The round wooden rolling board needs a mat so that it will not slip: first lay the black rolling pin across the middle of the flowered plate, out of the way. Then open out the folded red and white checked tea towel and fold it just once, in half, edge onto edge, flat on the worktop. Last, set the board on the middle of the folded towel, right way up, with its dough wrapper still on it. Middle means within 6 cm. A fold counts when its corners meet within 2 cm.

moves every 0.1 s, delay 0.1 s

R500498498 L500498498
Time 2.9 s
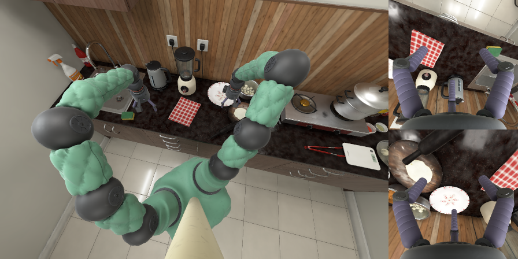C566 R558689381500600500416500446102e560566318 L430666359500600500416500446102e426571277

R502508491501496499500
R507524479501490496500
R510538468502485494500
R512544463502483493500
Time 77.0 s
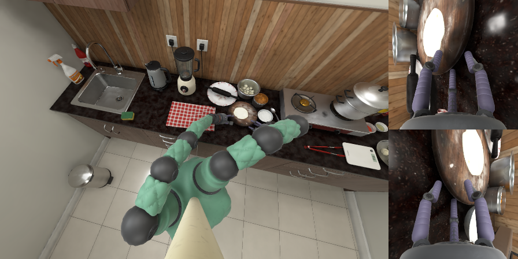C566 R618742368455557569469418547051e606630309 L573742382576556533509541409051e490656301

hold
hold
hold
L500499498
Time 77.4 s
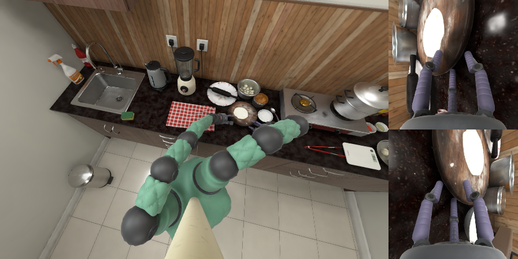C566 R617742368455556569469417547041e606631309 L573742381576557533509541409048e489656300

R497498501
L501498498501500499500
hold
R498498499500499500490 L501498497501500499492
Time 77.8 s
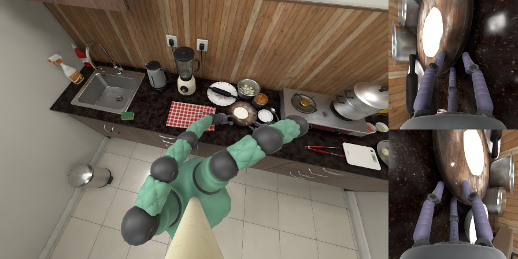C566 R617742368455556569469417547041e606631309 L573742381576556533509541409041e489656300

R498499498500499500490 L500499497
R499500497500500500490 L499499497500501500480
L498500496
R500501496
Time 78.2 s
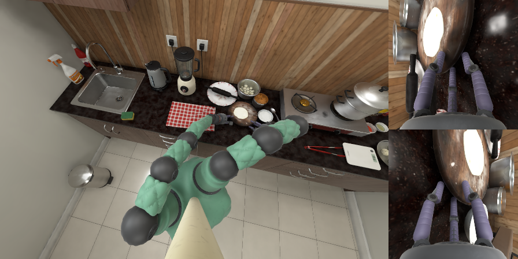C566 R618742368454556569470417547040e606631308 L573742381577555533510541409039e489657300

hold
R499499495 L498499495
R498496493 L497496492
R498491490 L496491489
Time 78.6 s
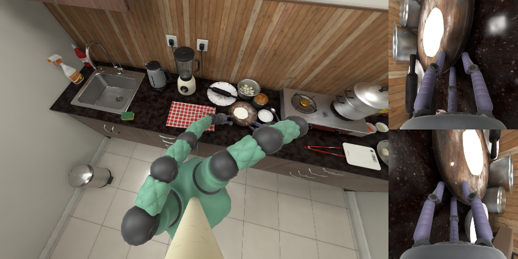C566 R617742367454555569470417547040e606631308 L573742380577555533509541409039e489657300

R497484487 L496484486
R498482488 L497482488
R499486492501499498500 L498486492
R500492496
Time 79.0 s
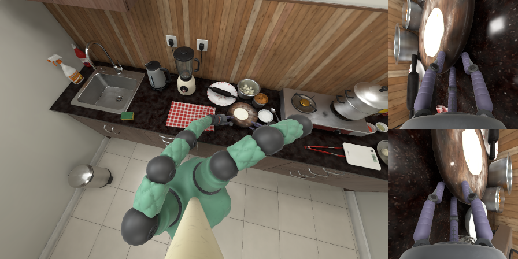C566 R616738364454556569471417548039e606626307 L572738377577555533510540409039e488649299

L499497498
R501496499501498497500
hold
hold
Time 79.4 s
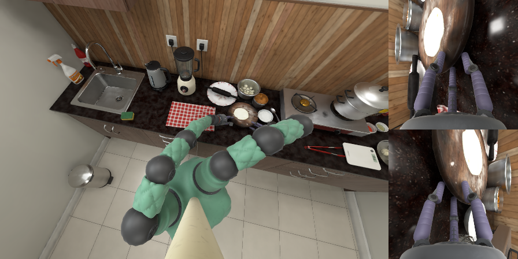C566 R616738364454556569470417547039e606626306 L571738377577555532510539409039e487649299

R500497498501499497500
hold
L499497498
hold
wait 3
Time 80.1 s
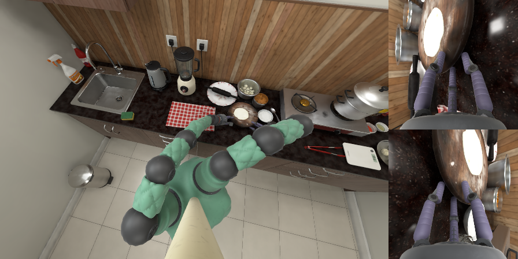C566 R616738364454556569470417547039e606626306 L571738377577555532510540409039e487649299

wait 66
R492491493501498497500 L491491491502500502500
R484484487 L482484484502499502500
R476479483501497497500 L474479479502498502500
R473479482500496497500 L471480478502498502500
R469483486500495497500 L467483480502497502500
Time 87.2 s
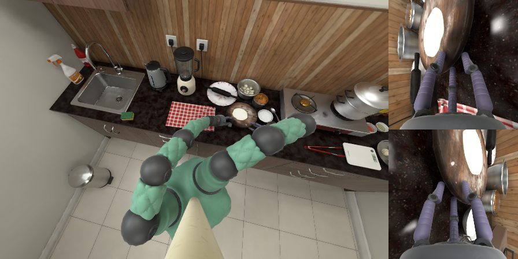C566 R611733360453556569469417546039e604618305 L566734372576555534512540409039e482640295

R465486490500494498500 L463486483501497502500
R459489495501493498500 L457489486501496502500
R455491497501493498500 L452492488501495502500
R451493499501493498500 L449494489501495502500
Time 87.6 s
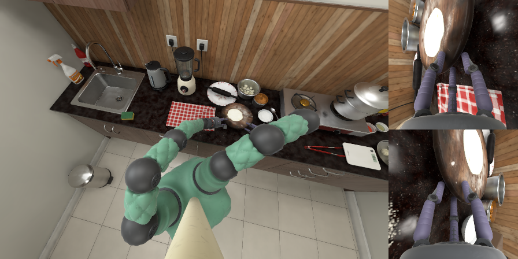C566 R597729357449556565465417544040e600612306 L551729367574555539518540410038e473632291

R449494500500492499500 L447495490501495502500
R449494502501492499500 L447495491501494503500
R449495503501491499500 L447496492502494503500
R449496504501492499500 L447497493502494502500
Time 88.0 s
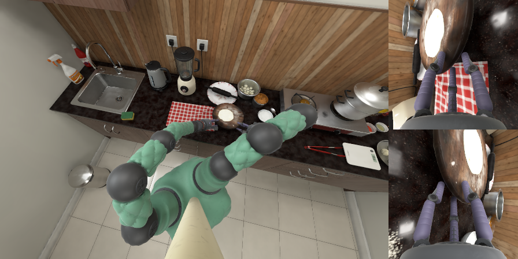C566 R581728358445556561462417542040e595609310 L535728364571555544524540411038e462627287

R449497505501492499500 L447499494501494502500
R449497507501492499500 L448499496501494502500
R449498509501492499500 L448500498501494503500
R449499510501492498500 L449501500501494503500
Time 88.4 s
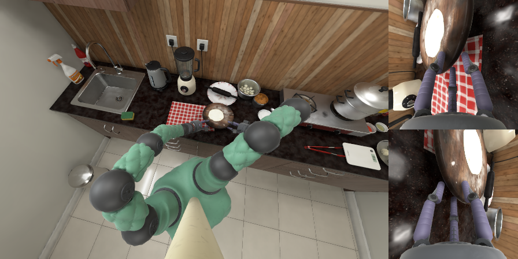C566 R564728361440556556459417539040e590607315 L517728363567555550531540414038e451625284

R449500512501492498500 L449502501501494503500
R449501513501492499500 L449503503501494503500
R449502514501492499500 L449503504501494503500
R449502514501492499500e475507519 L449504504501494503500
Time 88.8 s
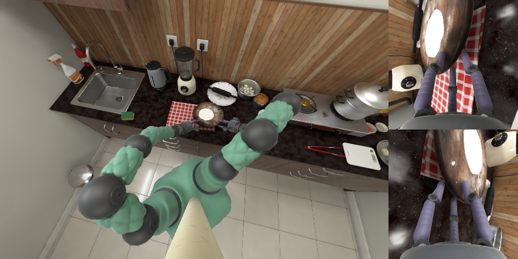C566 R546729366435556551456417535040e583608322 L499729364563555555538540417038e441625282

R450502514502492498500 L450504504501494503500
R452502513502493498500 L453505504501495503500
R457503512502493499500 L458505504500495503500
R465506510501494499500 L466508503500496503500
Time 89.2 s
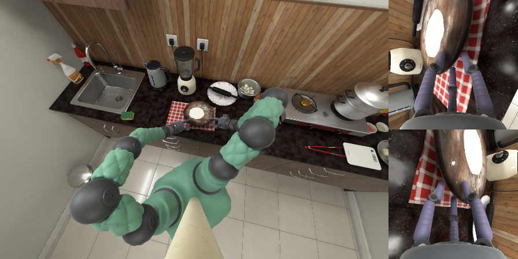C566 R529730371432557546453418532040e574610329 L482730366559554560544540420038e432625281

R473509507501495499500 L474511502500497503500
R483512504 L484514500501498503500
R490514501 L491516499
R496515499 L497517499
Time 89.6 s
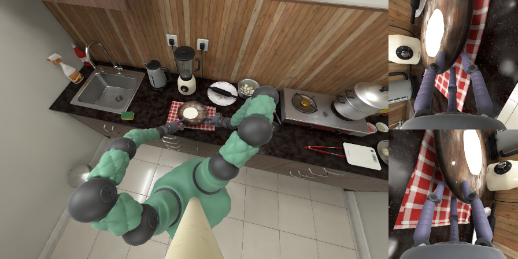C566 R520734374430557543452418530039e571615333 L473734367556555562548540422038e428629280

R499516499501500500510 L499517498500501503510
R500511498 L500512498500501503504
L501506498
R500500498501499499503
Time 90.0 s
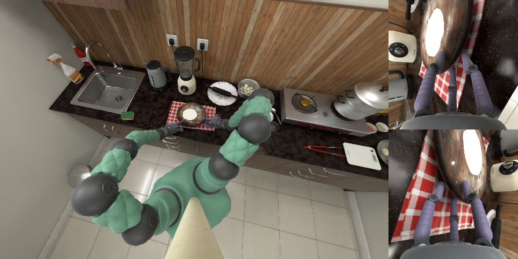C566 R519740374429556543453417530039e571620334 L473740367556555562548540422038e428633281

R501498499501500499508 L501499498501500502512
R502498499 L500497498
R502497498 L499496498
L498496498
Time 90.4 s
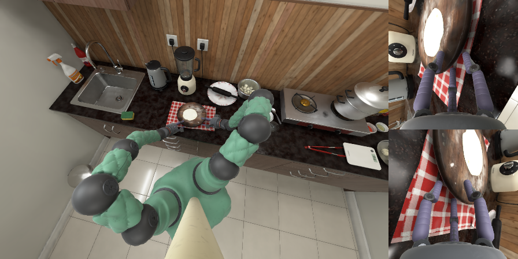C566 R520740374429556543452417530050e571620334 L473740367555556562547541422046e429633281

hold
hold
L500498498
hold
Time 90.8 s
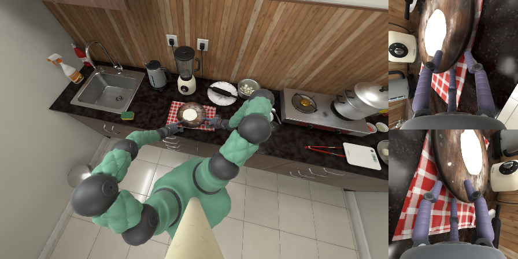C566 R520740374429556543452417530050e572619334 L472739367555556563547542422050e429633281

R500498499
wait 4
L500499499
hold
hold
hold
R505496495 L496496495
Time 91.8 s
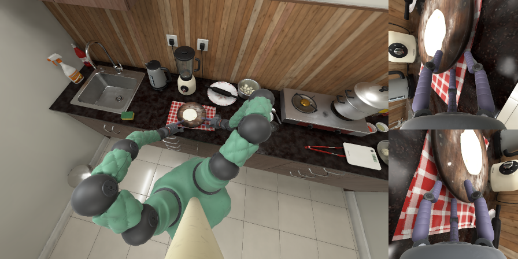C566 R520740374429556543452417530050e572619334 L473740367555556562547542422050e429633281

R511492492 L491492490
R520481486 L484481481
R526470482 L479470475
R528458481 L477459473
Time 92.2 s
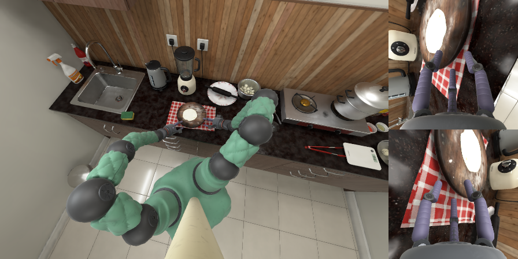C566 R527733370430556543452417530050e575614330 L467733361555556563547542422050e425627277

R527452482 L478452474
R525446484 L480446477
R521446486 L483446480499501500500
R514460490 L489460486
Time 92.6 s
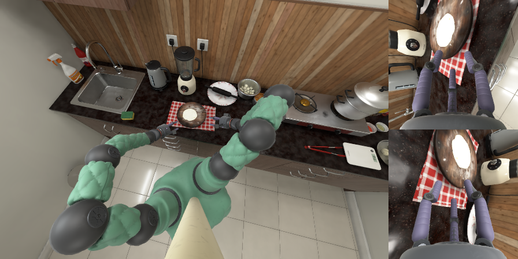C566 R536715365430556544452417530050e578597322 L460715354554556563547542422050e420611268

L495479492
R501493498
hold
hold
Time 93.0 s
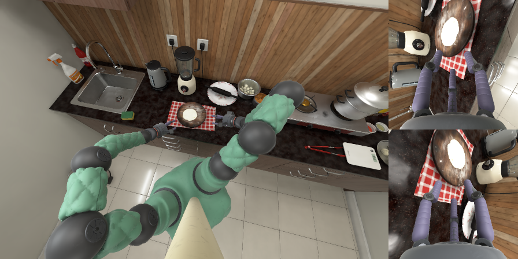C566 R537713364430556543452417530050e577593319 L460713353555556562546541422050e420606265

hold
hold
hold
hold
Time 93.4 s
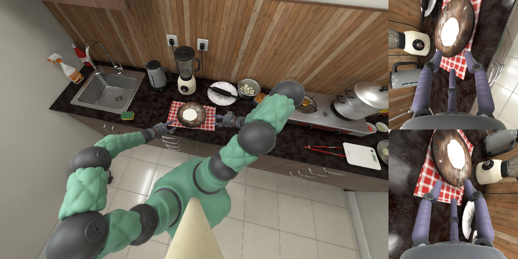C566 R537712364429556543452417530050e577593319 L460713353555556562546541421050e420606266

hold
hold
hold
hold
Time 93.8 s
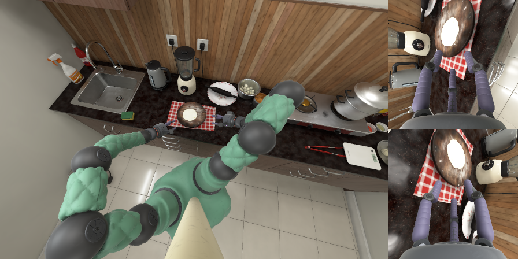C566 R537713364429556543452417530050e577593319 L460713353555556562546541421050e420606265

hold
hold
hold
hold
